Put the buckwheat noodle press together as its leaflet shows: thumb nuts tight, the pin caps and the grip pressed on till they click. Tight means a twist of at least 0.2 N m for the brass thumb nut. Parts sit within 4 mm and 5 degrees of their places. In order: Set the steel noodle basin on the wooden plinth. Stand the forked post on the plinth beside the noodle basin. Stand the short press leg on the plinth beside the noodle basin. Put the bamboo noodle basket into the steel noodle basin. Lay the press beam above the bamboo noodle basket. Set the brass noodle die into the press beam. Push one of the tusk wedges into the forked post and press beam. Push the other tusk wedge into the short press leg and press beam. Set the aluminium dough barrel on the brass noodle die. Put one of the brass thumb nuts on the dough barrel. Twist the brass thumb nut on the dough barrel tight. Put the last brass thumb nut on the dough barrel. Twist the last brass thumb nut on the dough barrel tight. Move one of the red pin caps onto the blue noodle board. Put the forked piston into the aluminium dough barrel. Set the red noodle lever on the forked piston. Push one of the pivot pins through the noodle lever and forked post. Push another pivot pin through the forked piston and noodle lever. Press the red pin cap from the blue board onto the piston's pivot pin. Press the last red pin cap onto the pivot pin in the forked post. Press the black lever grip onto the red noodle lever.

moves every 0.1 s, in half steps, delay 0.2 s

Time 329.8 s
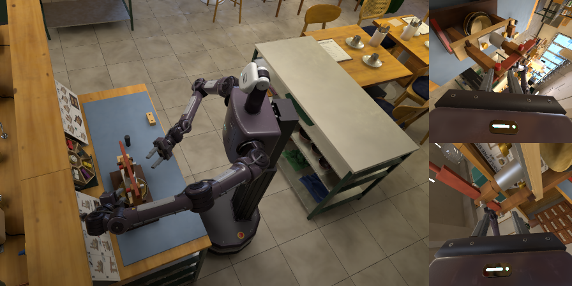C552 R463808452447491416547580462049e525800581 L445787394518556581474423558030e522741374

R456550602476536457500
R458550602476538457500
R460550602479540458500
R460550602479540460500
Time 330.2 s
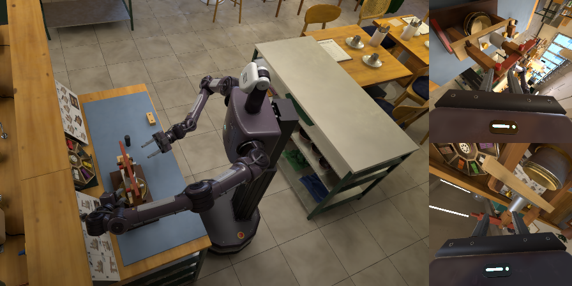C552 R453819475424500435555553436049e535799587 L445787394518556581474423558030e522741374

R460550602477542461500e514492512
R460552602477544461500
R462552599479544462500
R463552591482542466500
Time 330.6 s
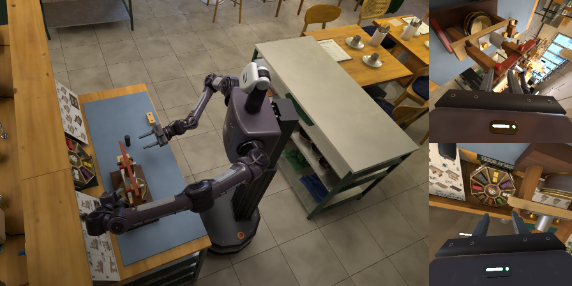C552 R444831497410517460543524413049e539798590 L445787394518556581474423558030e522741374

R462552581484540470500
R463548561487534473500
R469542542489528479500
R475532523492522487500
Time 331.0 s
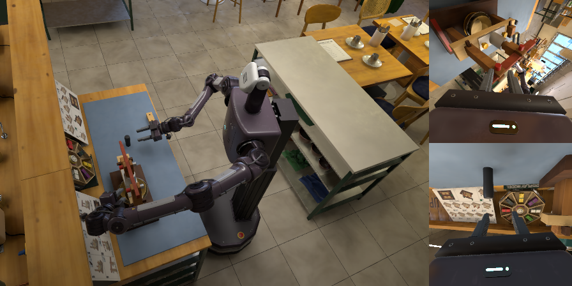C552 R435843515408535484519505402049e540799590 L445787394518556581474423558030e522741374

R483522510497514490500
R492510503
R500502500500502498500
hold
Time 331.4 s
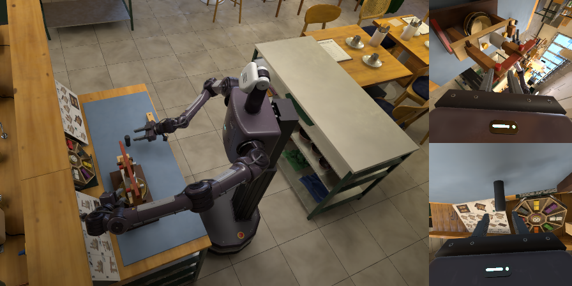C552 R431848518410542493508500400049e539803586 L445787394518556581474423558030e522741374

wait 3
L504498501
R500498500 L504498500
hold
hold
